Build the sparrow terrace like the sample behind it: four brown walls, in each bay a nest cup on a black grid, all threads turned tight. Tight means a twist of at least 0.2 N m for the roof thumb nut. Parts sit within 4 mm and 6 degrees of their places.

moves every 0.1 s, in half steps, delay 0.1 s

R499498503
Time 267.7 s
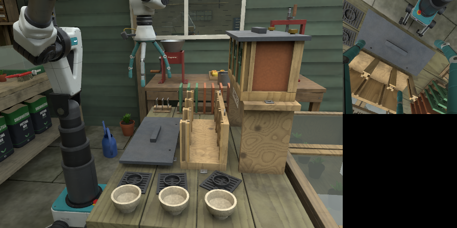C521 R473556494500600500508500600175t500404700i583548700m417548700e429464419

R496494491500498500500t500506500i495497500m505497500
R494488472500494500500t500512500i490494500m510494500
R490494441499490498500t500511500i490494500m510494500
R487514410499486498500t500511500i491495500m509495500e455558415
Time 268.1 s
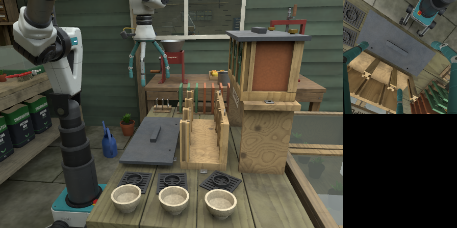C521 R473556492500600500507500600160t500414700i575543700m425543700e429464418

R485536389499484498500t500511500i490495500m510495500e449582400
R486554380499482498500t500511500i491495500m509495500e447606392
R485564378499480498500t500511500i491495500m509494500e442612401
R484570381497480499500t500511500i491494500m509494500e437610409
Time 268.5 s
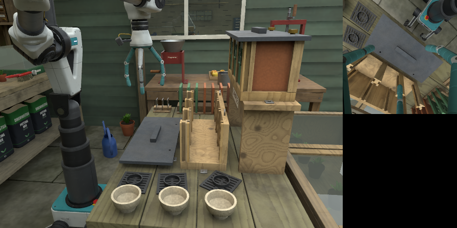C521 R471561475501600501498499600132t500428700i563536700m437536700e421474404

R484574385497480499500t500511500i491494500m510495500e432614418
R484576387497480499500t500511500i490494500m510495500
R485580389497482499500t500511500i490495500m510494500
R485580389497482499500t500511500i490495500m510494500
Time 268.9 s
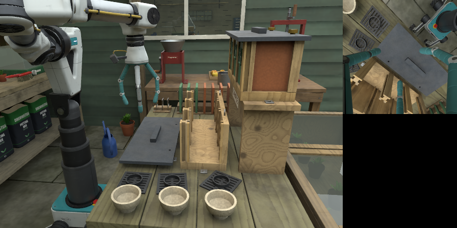C521 R469573456502600501487500599102t500444700i550529700m450529700e411492391

R484584392497482499500t500512500i490494500m510494500e418592455
R485586393497480499500t500511500i490494500m510494500e415588460
R486590395497480497500t500505500i496497500m504497500e417580468
R486592397497480497500t500503500i496497500m504498500e420568476
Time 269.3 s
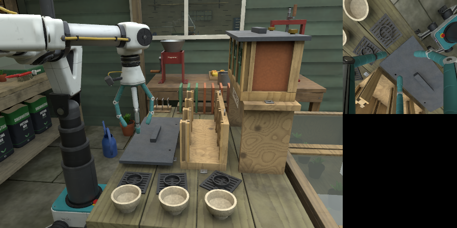C521 R467587439502600500477500597072t500459700i537521700m463521700e399505383

R487596403497482497500t500505499i494497499m506497499e431560482
R488602411499482498500t500512498i486492497m514492497
R491600432499484498500t500499500i499500500m499500500
R493588457i505503501m495503501
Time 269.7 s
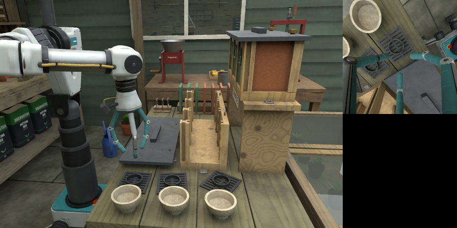C521 R466602423503600500467501594051t500468698i527516698m473516698e388515380

R496562480497494499500
R498534494i502501500
R498514501
hold
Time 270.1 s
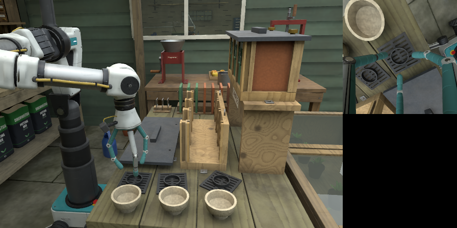C521 R465612419503600499463502593066t500461699i534520699m466520699e386518379

hold
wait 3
R498496505
R498494505
hold
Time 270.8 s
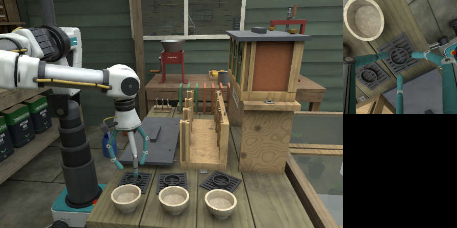C521 R465613419503600499463502593066t500461699i534519699m466520699e386518379

hold
hold
hold
R500518500500498500500
R501538497
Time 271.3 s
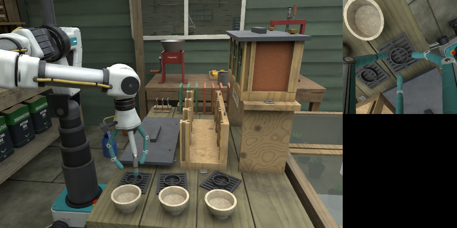C521 R465612420503600499463502593066t500461699i534519699m466520699e386518379

R500554496
R499556498t500503500i498499500m502499500
R497542499t500505500i496498500m504498500
R498524501t500505500i496498500m504498500
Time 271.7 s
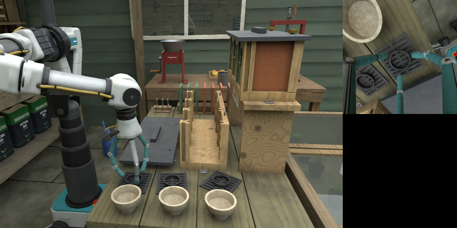C521 R465620419503600499463502593063t500462700i533519699m467519699e388519380

R499510503t500505500i496498500m504497500
Rt500502500
Rt500508498i491494498m510494498
Rt500514497i483490496m517490496
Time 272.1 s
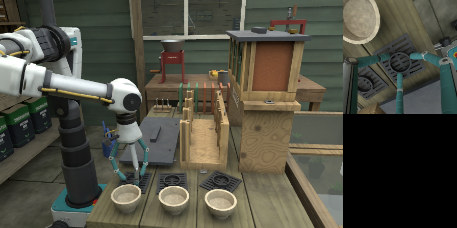C521 R465623419503600499463502593054t500467700i529517699m471517700e389519380

Rt500517496i479488494m521488494
hold
R499494503t500513497i483491495m518490495
R499474503499498498500t500511498i484492496m516491496
R499450507t500510498i485493496m515492496
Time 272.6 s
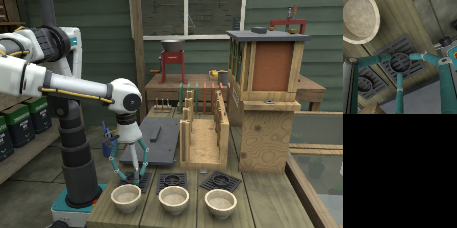C521 R465623419503600499463502593051t500470699i528516699m472516699e389519380

R502416521t500509498i486493497m514492496
R507392541
R514382564499500498500
R520384583m515492496
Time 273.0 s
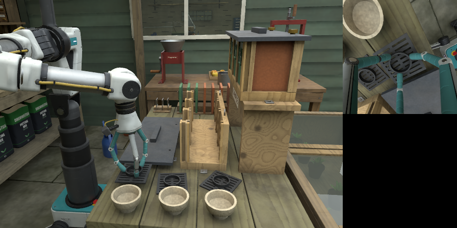C521 R466613421504600499462502592051t500469699i528516699m472516699e388518380

R525394598501500497500
R529404607
R536412615501500497500
R542420619
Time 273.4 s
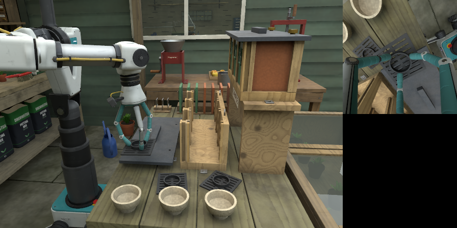C521 R470596434505600499462503592051t500469699i528516699m472517699e396513381

R547426621499498498500e609444547
R554432621e611440555
R558436621498498496500
R565442620
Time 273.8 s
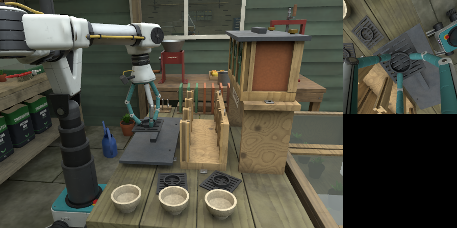C521 R477584453506600499461503592051t500469699i528516699m472517699e414504388

R571448620500500496500
R575452618
R580456616
R584458614501500497500e590466592
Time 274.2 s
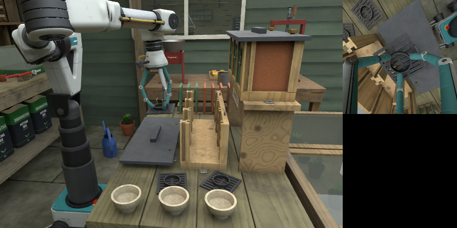C521 R488576471508600498461505592051t500469699i528516699m472517699e431496400

R589462612500500496500i485493496
R593464610
R594468608500498496500
R598474606500498496500
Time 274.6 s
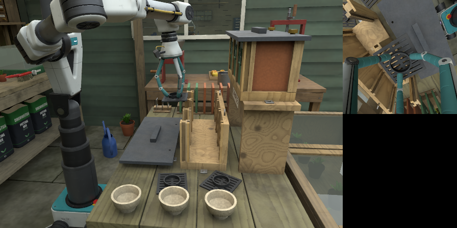C521 R502570488509600498461505592051t500469699i528516699m472517699e446491416

R601480603
R602486602500500496500
R603496599500500496500
R598510593
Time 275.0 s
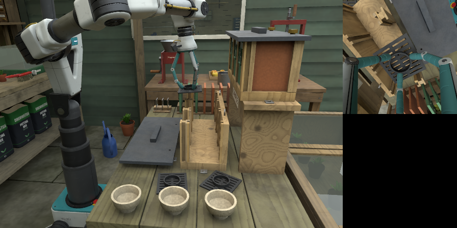C521 R518567504510600498461505592051t500469699i528516699m472517699e458490435

R574528571500500496500
R547538543
R519532520
hold
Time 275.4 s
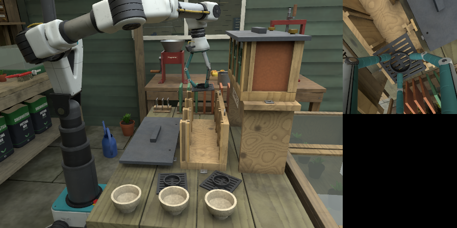C521 R532570516511599498461506592051t500469699i528516699m472517699e465494450

hold
R499500503
hold
hold
R500510500502502499500
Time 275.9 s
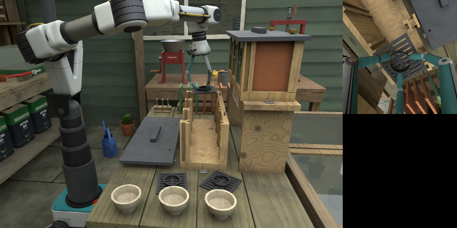C521 R533573517512599499461506592051t500469699i528516699m472517699e466495451

R499524498
R499552498502504499500
R499576498i484494496m515491496
R498602501
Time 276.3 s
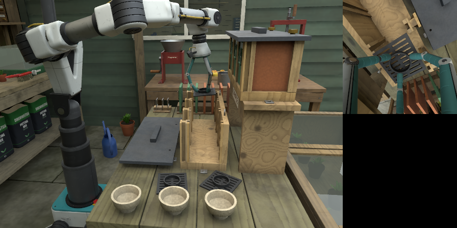C521 R533576517512599499462505592051t500469699i528516699m472517699e466497450

R499616503
R499624503502500504500e515566509
R501624502501500506500
R503616501503500512500
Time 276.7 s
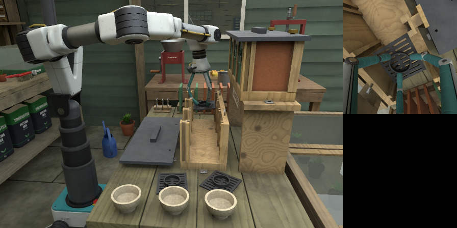C521 R533593517511599500463505593051t500469699i527517699m472516699e468506450

R503604501502500514500i485492496m516492496
R503582501
R500560500t500507499i489494497m512494497
R499536503t500502499i496498499m504498499
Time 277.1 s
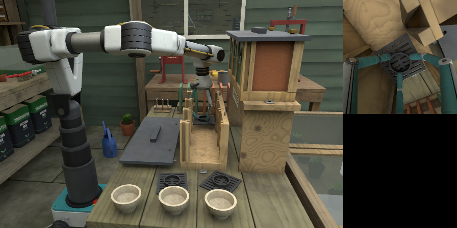C521 R534611516504600501463501593051t500469699i527517699m472516699e470516454

Rt500499500i500501500m499500500
Rt500499500i501501500m499500500
R498500501500500500500t500498500i501501500m499501500
Rt500498500i502502500m498501500
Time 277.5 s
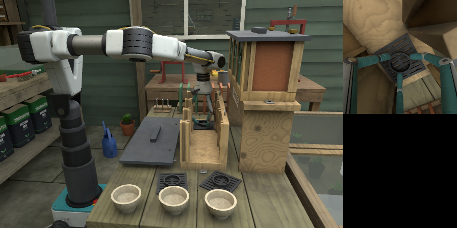C521 R534615517504600501462501593054t500468699i529518699m470517699e470519455

Rt500495500i505503500m496502500
Rt500495500i506503500
Ri506502500
Rt500498501i505501501m499501500
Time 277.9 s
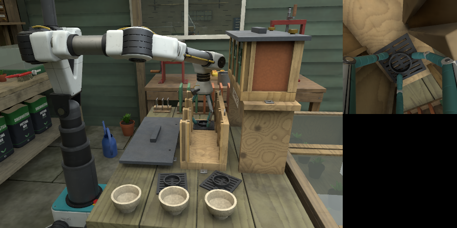C521 R534615516504600501462501593064t500462699i533520699m466519699e470519455

hold
R496500502
hold
hold
Ri501500501
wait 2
R498478501498500496500
R496450502499500492500
R496410502496500486500i499500500
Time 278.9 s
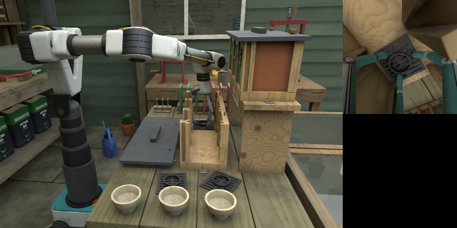C521 R534615516503600501463501593067t500461700i536520700m466520699e470519455

R493378503497500484500
R495358504496500486500
R495352498
R490358481499498498500
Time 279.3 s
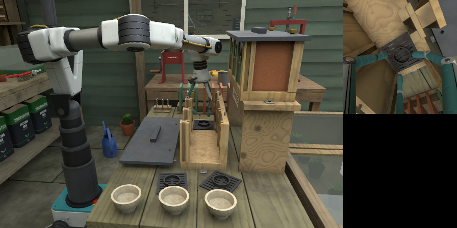C521 R534599516511599499463505593067t500461700i535520700m466520699e468509451

R480368458
R468392425499496503500e461442430
R459414398499496503500
R452434379500496504500
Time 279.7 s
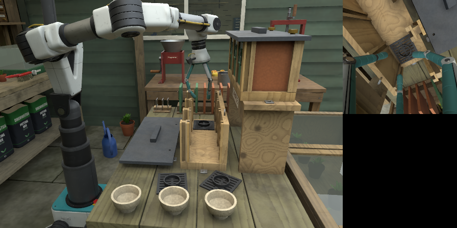C521 R532578511512599499462506592067t500461700i535520700m466520699e464498444

R449448372500496504500
R447458366500496504500
R445466367500496504500
R446472364500496504500
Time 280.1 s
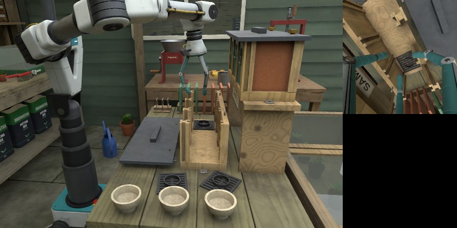C521 R524570491511599499460505591067t500461700i535520700m466520699e455493427

R446478364500494504500
R445486362
R445492362497496503500e414512411
R445500362497496503500e413514418
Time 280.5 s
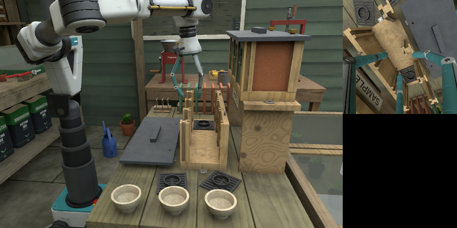C521 R516566469509600500457504590067t500461700i535520700m466520699e442494411

R445506362498496505500
R446516364500494504500
R446526364
R448542368500496504500
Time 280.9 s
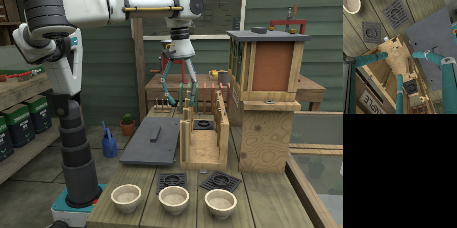C521 R508567447507600500455504589067t500461700i535520700m466520699e428497398

R449558376500496504500
R455578389500496504500
R462598405499494503500
R470616430e462544477
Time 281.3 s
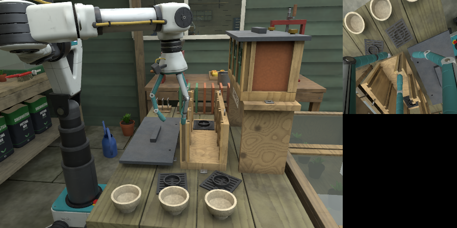C521 R500575427505600500453502588067t500461700i535520700m466520699e416504389

R480630454499496503500e481540486
R488638477e499536494
R493638490
R497620497
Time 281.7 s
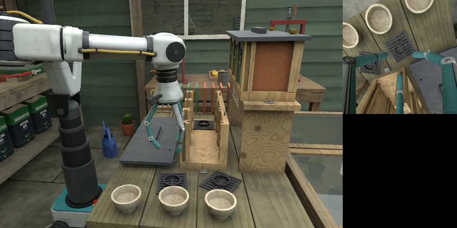C521 R497595418504600501451501587067t500461700i535520700m466520699e411510386

R498592501
R499556503
hold
R497508503
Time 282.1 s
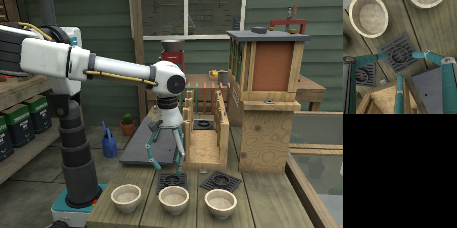C521 R496611417503600500451501587067t500461700i535520700m466520699e413515387

hold
hold
hold
hold
hold
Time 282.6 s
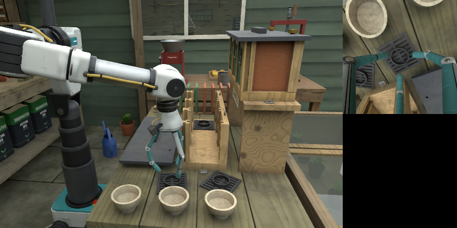C521 R496613417504600500451501587067t500461700i535520700m466520699e413515387

R499496503
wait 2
R500516500
R500536500498498501500
R499552498
R500554500t500503499i497498499m502499500
R498540501t500505499i495497499m504498500
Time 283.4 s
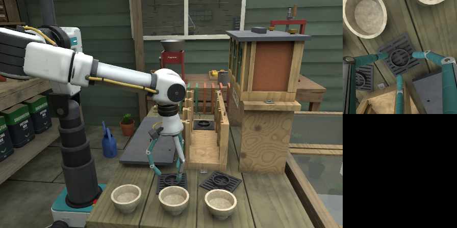C521 R497617417503600500450502587067t500461700i535520700m466520699e415517387

Rt500505500m504498500
R499508503t500504500i496498500m504498500
Rt500501500i499499500m502499500
Rt500505499i493496499m508495499
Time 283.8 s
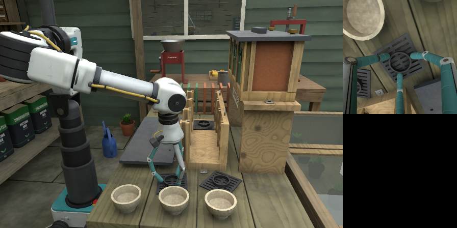C521 R497622416503600500450502587056t500466699i530517699m470517699e416519388

Rt500512497i485491496m515491496
Rt500517496i478488494m521488494
Ri479488494
R497492503t500515497
R497472503
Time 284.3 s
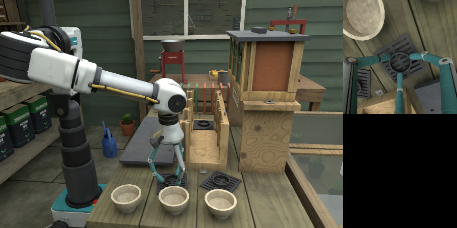C521 R497623416503600500450502587051t500469698i528516699m472516699e416519388

R497444503
R499404503
R499372503e476462491
R498352501e477458492
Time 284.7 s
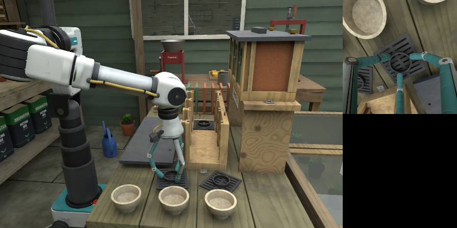C521 R497616417503600500450502586051t500469698i528516699m472516699e414517387

R497344503e479454496
R499342507500500500500
R503344516499502498500
R512348534499504498500
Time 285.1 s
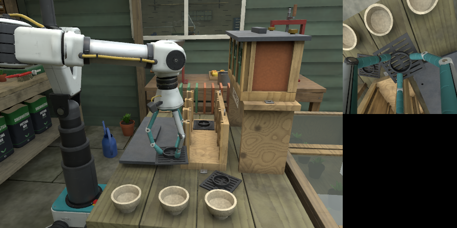C521 R497593417504600500450502587051t500469698i528516699m472516699e411510386

R521356554498504496500
R534372579498506496500
R542392599e561446541
R552414617501506497500e577450552
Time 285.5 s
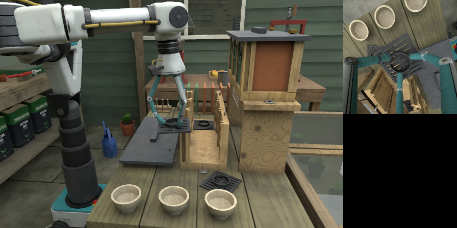C521 R500571423506600499452503588051t500469698i528516699m472516699e414503389

R557434628500504496500e582452560
R560454635500506496500e587462567
R562470639e588468573
R563486643500506496500e590478579
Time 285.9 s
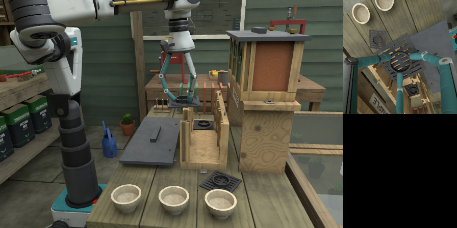C521 R509559441507600499454504589051t500469698i528516699m472516699e427495398

R564500644500506496500t500513497i479489494m521490494e588484584
R563512643500506496500e588494589
R562524641500504496500e582498591
R559542633500504496500
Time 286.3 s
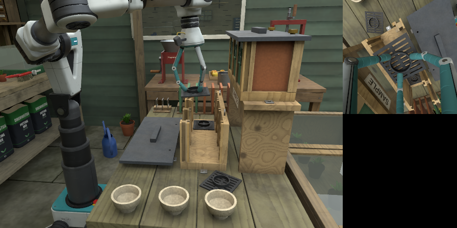C521 R519559463509600498457505590051t500469698i528516699m473517699e442491412

R554558621499504494500
R539566590500504496500
R522564556
R509546527501502497500
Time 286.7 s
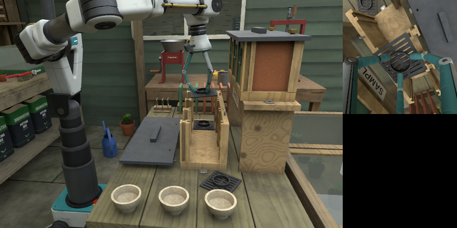C521 R529567483511599498459506591051t500469698i528516699m473517699e453492425

Rt500514497m520488494
hold
hold
hold
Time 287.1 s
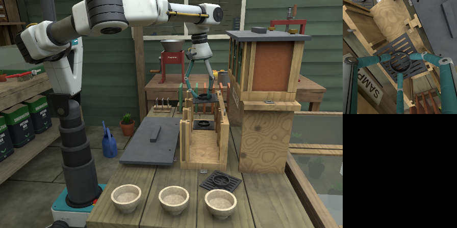C521 R530573486512599498460506592051t500469698i528516699m473517699e455495427

R496510502501504497500
R496526502503508497500
R496554500
R498578501
